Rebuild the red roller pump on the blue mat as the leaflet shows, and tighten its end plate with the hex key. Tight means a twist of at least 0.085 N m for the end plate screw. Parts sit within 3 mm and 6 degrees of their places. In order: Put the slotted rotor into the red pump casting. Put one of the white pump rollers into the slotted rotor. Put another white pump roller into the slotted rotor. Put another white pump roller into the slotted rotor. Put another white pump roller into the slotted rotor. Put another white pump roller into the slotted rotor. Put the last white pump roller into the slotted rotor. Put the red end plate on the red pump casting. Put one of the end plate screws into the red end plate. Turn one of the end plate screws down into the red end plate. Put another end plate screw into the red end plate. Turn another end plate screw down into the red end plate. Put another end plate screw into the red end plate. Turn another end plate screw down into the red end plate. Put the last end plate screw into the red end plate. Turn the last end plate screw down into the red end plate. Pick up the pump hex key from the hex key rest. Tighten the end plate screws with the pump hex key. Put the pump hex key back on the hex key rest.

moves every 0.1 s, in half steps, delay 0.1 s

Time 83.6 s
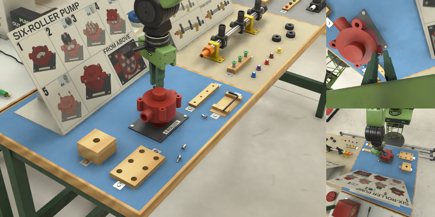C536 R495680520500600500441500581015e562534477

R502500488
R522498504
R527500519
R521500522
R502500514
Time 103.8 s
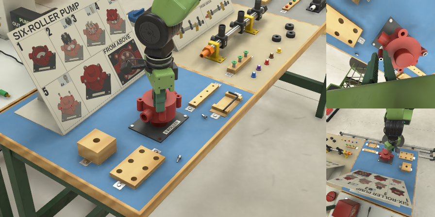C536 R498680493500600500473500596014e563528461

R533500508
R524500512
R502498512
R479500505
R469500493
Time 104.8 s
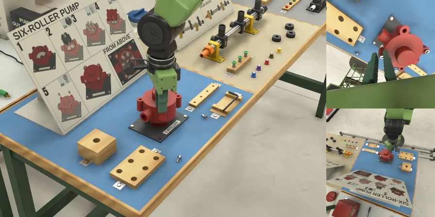C536 R500680494500600500473500596015e564527461

R504500513
R479500503
R467500492
R474500487
R494500489
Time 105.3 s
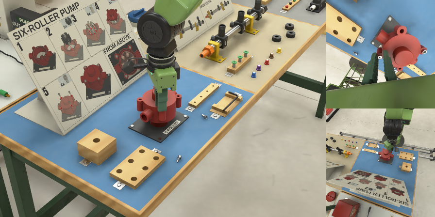C536 R497680494500600500473500596015e564527462

R521500497
R533500508
R526500513
R504500511
R479502503
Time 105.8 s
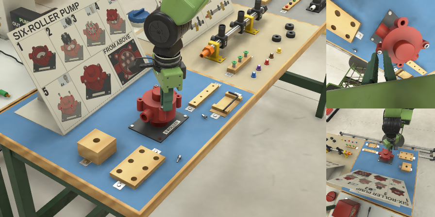C536 R502680495500600500473500596014e566526462

R467500492
R474500487
R494502489
R521500497
R533500508
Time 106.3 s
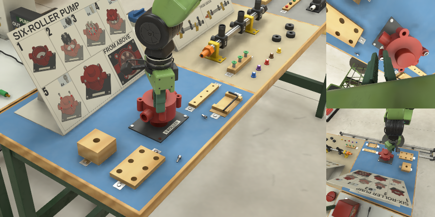C536 R498680493500600500473500596014e563528461

R525500510
R507500507
hold
hold
hold
R501486494497492506500
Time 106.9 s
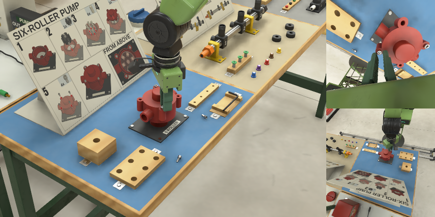C536 R502680495500600500473500596014e565526462

R502476486492482511503
R508484475487478514500
R509504469483474515500
R510510465483472519508
R510512465485472520500
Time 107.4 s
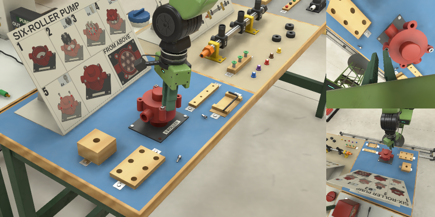C536 R503678490491599491458505590014e571523462

R510516467485472518500
R510518467483472517500
R510518467483472519500
R510518465483470519500
R512520465481470519500
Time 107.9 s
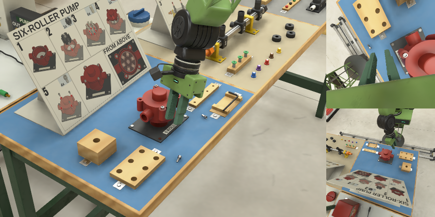C536 R506682481479594472434507575022e571524466

R512524464480466521503
R513528462478462525503
R510530463478464525500
R505532472483470519500
R502526478488478512500
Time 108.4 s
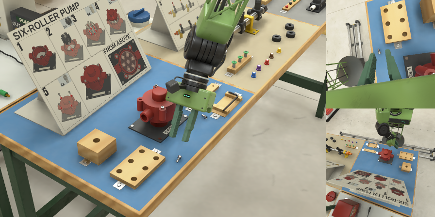C536 R509689471473581448413503550025e565532477

hold
R502502498498498502500
hold
hold
R501514496500496500494
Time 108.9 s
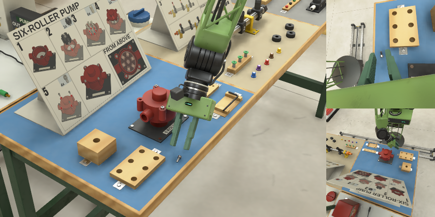C536 R509692468474577441409500541025e561536480

R501526492500494500492
R499530492
R499522492500496500500
R499520494
R499518496
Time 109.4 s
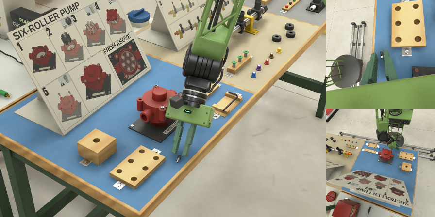C536 R509698466476577440407500537017e557540482

R500510498
hold
hold
R498502500500500500490
hold
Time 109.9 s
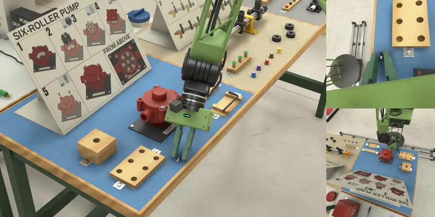C536 R509700466476577440407500537017e555542483

hold
hold
R500502498500500500496
hold
hold
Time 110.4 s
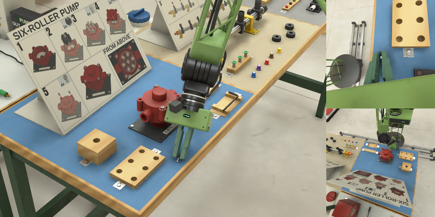C536 R509700466476577440407500537009e555542483

R503482507505502497500
R502462514509502493500
R496454522521504485500
R487458530532508479500
R482460536536510480500
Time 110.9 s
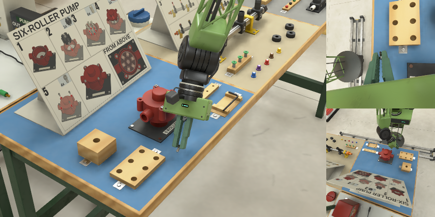C536 R508693470481584450408503540009e560536477

R480464537534510479500
R477470539532510479500
R476468536532508479500
R475470538534508479500
R475472540534508479500
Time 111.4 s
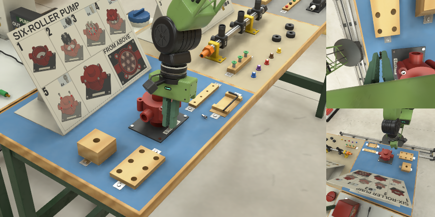C536 R503683480496598478413507549009e565527464

R473470542536510480500
R470468548538510478500
R465466551541510474500
R462466560545512471500
R457472564548512469500
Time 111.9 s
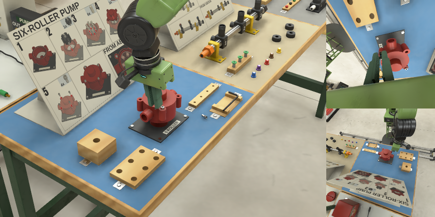C536 R495674492517598511420507559009e560528456

R455488563550512470500
R460504556547512471500
R476524536538510476500
R491532519527506484500
R499522506513502492500
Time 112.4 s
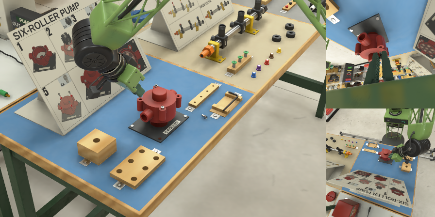C536 R486675506542580543428501569009e540542453

hold
hold
hold
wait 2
R500506502
R500512502
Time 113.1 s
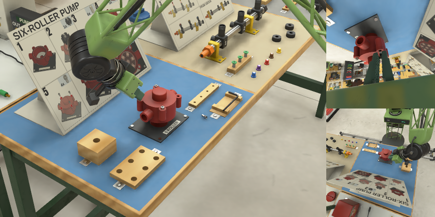C536 R486677506544578545428500569009e536546453

R500514500
R500512500
R500508500
hold
hold
R500502500500500500510
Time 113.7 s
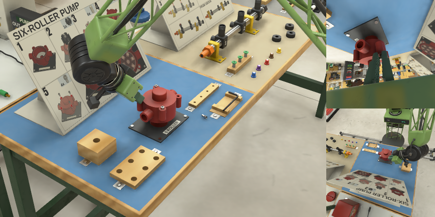C536 R486679506544578545428500569009e535547454

R500502500500500500506
hold
hold
hold
hold
R500498502488500510500
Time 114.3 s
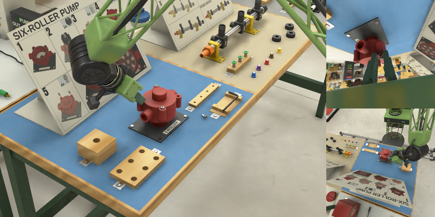C536 R486680506544578545428500569015e535547453

R502496502476500522500
R503496505468500531500
R502502502464500535500
R502504502462500536500
R502502500462500536500
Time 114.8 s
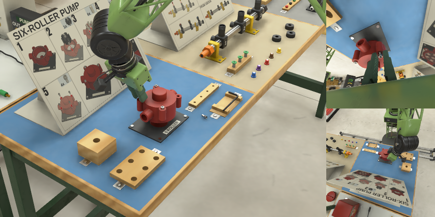C536 R486680507524594524428501569015e546539459

R500504500466500535500
R500504502471500530500
R500502502483500517500
hold
R498498498498500502500
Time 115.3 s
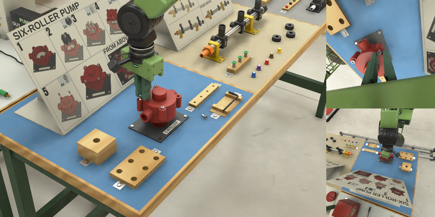C536 R487680507500600501428500569015e557534468

hold
hold
R495502503
R491502505
R481500491
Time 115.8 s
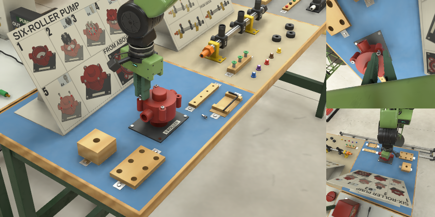C536 R486680507500600500428500569016e557534469

R473500477
R484502475
R505502485
R522500504
R525500520
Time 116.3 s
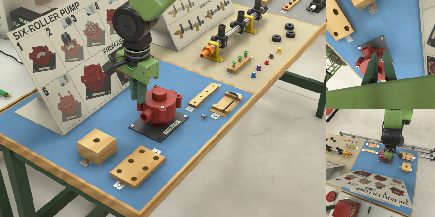C536 R484680503500600500428500569016e555534466

R514500525
R495498517
R478500496
R473502477
R484502475
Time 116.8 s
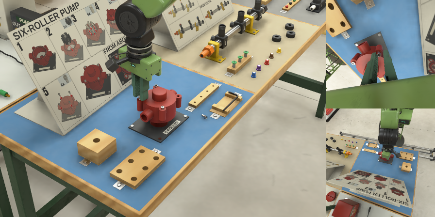C536 R484680506500600500428500569016e556534468

R505500485
R522500504
R525500522
R514500525
R495500515
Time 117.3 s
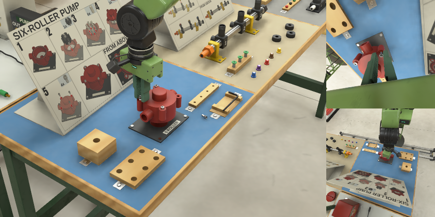C536 R486680506500600500428500569015e557534467

R478502496
R475500480
R486500477
R505500485
R522500504
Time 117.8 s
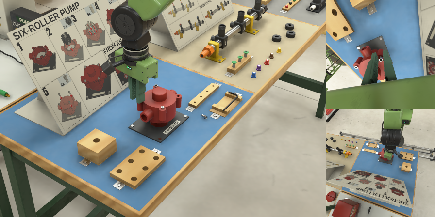C536 R483680503500600500428500569015e555535467

R525500520
R514500525
R495500517
R478500496
R473500477
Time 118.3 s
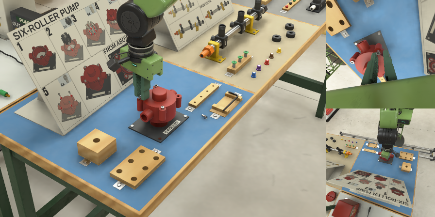C536 R485680507500600500428500569016e557534469

R484502475
R505502485
R522500504
R525500520
R514500525
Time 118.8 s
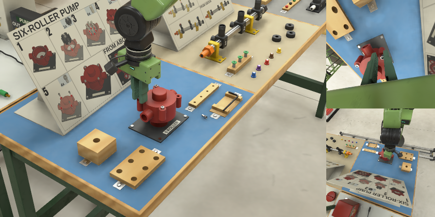C536 R485680504500600500428500569016e556534467

R497498518
R478500496
R473500477
R484500475
R505500485
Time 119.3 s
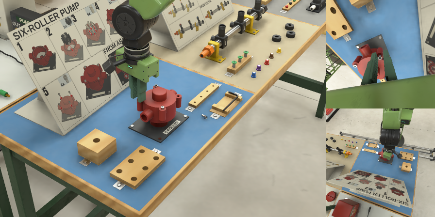C536 R483680504500600500428500569015e555535467

R522500504
R525502522
R514502525
R495500517
R478500496
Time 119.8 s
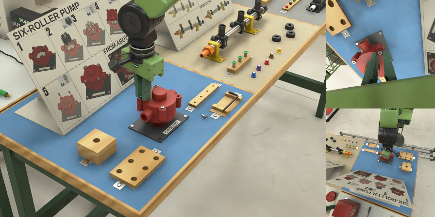C536 R486680507500600500428500569015e557534468

R473500477
R484500475
R505500485
R522500504
R525502520
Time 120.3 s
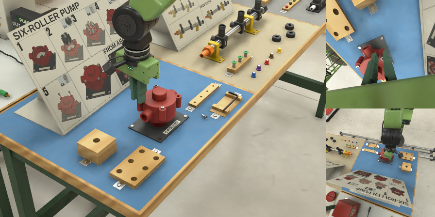C536 R484680503500600500428500569016e556534466

R517500521
R504500513
hold
hold
hold
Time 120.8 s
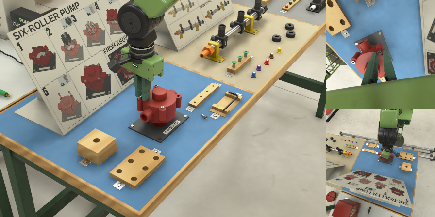C536 R486680507500600500428500569015e557534468

R497498504
R493498505
R483500491
R474502475
R484502475
R502502486
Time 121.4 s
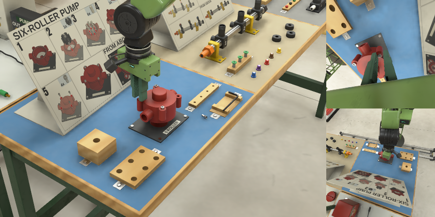C536 R483680505500600500428500569015e555535467

R519500505
R525500522
R516500525
R498498514
R479500492
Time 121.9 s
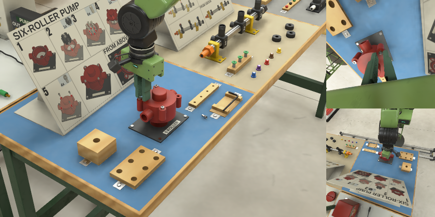C536 R487680507500600500428500569015e557534468

R473500477
R486500477
R502502486
R519502505
R525500522
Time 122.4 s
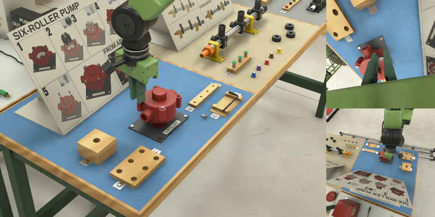C536 R483680503500600500428500569015e556534466

R514500525
R498500514
R481500493
R475500478
R484502477
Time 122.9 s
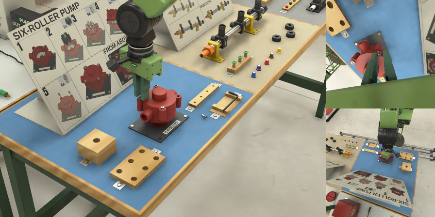C536 R485680506500600500428500569015e556534468

R502502486
R519500505
R525500522
R514500523
R498500514
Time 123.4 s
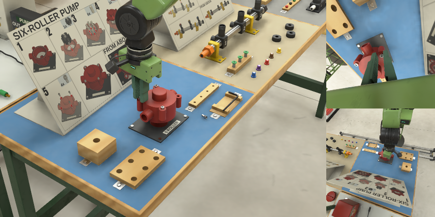C536 R486680505500600500428500569015e557534468

R481500495
R475500478
R484500475
R502502486
R521500508
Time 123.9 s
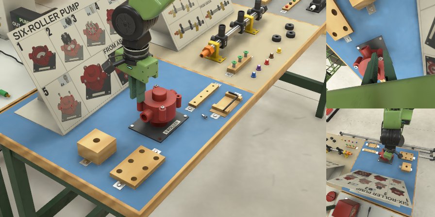C536 R483680503500600500428500569015e555535467

R527500523
R517500521
R504500511
R497500504
hold
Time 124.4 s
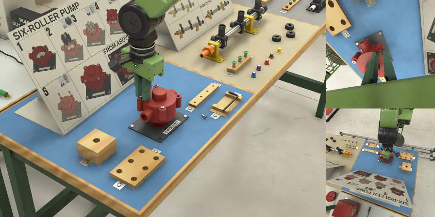C536 R486680507500600500428500569015e557534468

hold
R500500500
R500496500
R504478501500492500500
R512458500500478500503
R540452503500462500500
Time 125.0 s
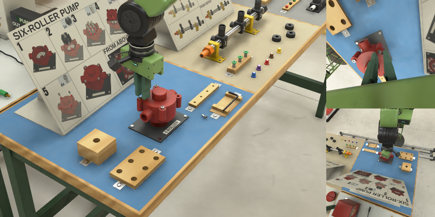C536 R486678507500600500426500568015e558533468

R566464505500450500505
R584484508500444500500
R592504507500442500503
R590522507500442498500
R588530507500442498500
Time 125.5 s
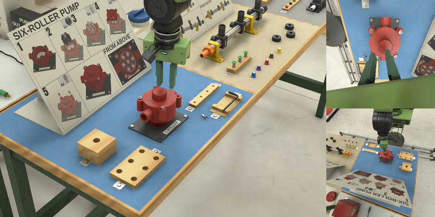C536 R504672508499600500404499528024e572524466

R584540506500442498500
R580550507500442500500
R568560505500442500500
R556564505500446498500
R534560502500458498500
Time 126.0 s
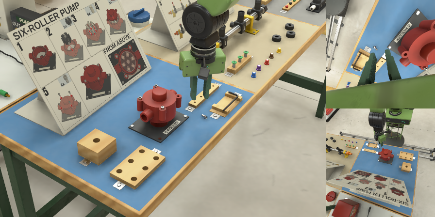C536 R526684510499600500404499473024e577523472

R516550501500472498500
R504528501500484500500
R500508500
hold
hold
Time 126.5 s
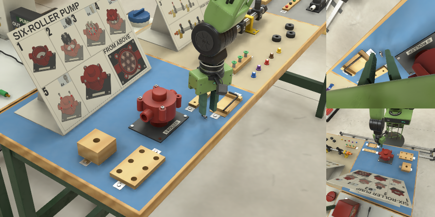C536 R531694510500600500413500450024e573528478

R500514502500506498495
R500526502500510498493
R498530502500510500500
R500524500
R502520500500504500500
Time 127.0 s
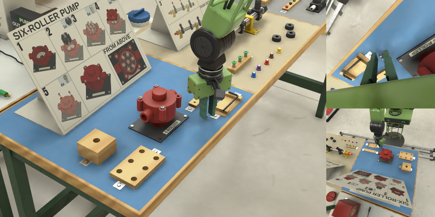C536 R531699510500600500410500456017e570531480

R500520500
hold
hold
R500502500498500500489
hold
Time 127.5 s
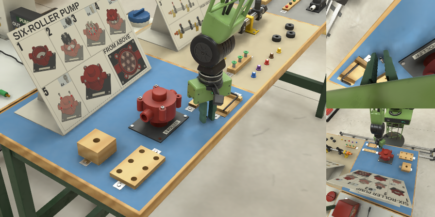C536 R531702510500600501410501457017e568533482

R500502500
hold
hold
R500500500500500500496
hold
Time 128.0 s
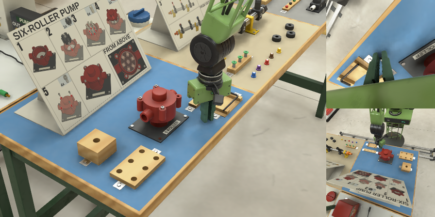C536 R531702510501600500410500457009e568533482

hold
R500482498496500499500
R498464498488502498500
R495458493475506492500
R488462490460510487500
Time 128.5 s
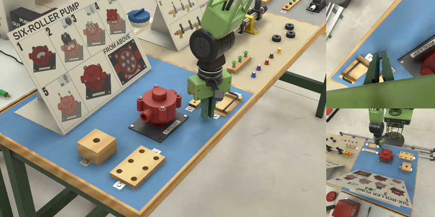C536 R531698510501600496409499458009e570531481

R480460487448512485500
R476456486444512485500
R474458487444512485500
R474456487442512484500
R471454489442512484500
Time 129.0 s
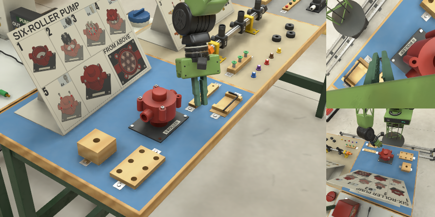C536 R526687506511588453405495469009e569537491

R467456492442512484500
R467454492442512484500
R464456494442512482500
R464458496444514483500
R462464498446512485500
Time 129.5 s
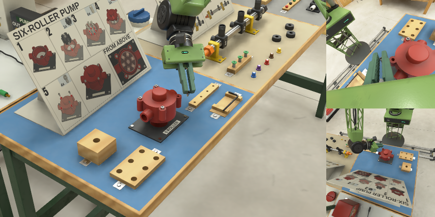C536 R517674504514550415402496482009e561553507

R470484499455510488500
R480504501469508491500
R492508501485504495500
hold
R500500498498500500500
